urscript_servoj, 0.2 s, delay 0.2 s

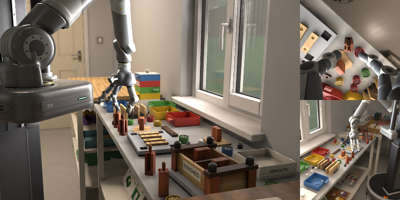R joints -71 42 31 102 -40 50 -71, 6 550 890, -4 0 -100, -99 12 4, 40, tips 0 -33 176, 30 124 157, 0 31 178, -30 123 159. Torso joints 779. Base. Camera 752 -580 1176, -47 87 -18, 88 47 0
servoj([-1.2309, 0.7414, 0.5435, 1.7857, -0.7031, 0.8672, -1.2361])
rq_move(188)
set_thumb([0.000, -0.033, 0.176])
set_index([0.030, 0.124, 0.157])
set_middle([0.000, 0.031, 0.178])
set_ring([-0.030, 0.123, 0.159])
set_torso([0.779])
set_base([0.000, 0.000, 0.0000])

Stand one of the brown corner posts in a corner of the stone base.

servoj([-1.2530, 0.8095, 0.5101, 1.7842, -0.7286, 0.7937, -1.1941])
rq_move(187)
set_index([0.030, 0.125, 0.157])
set_ring([-0.030, 0.125, 0.156])
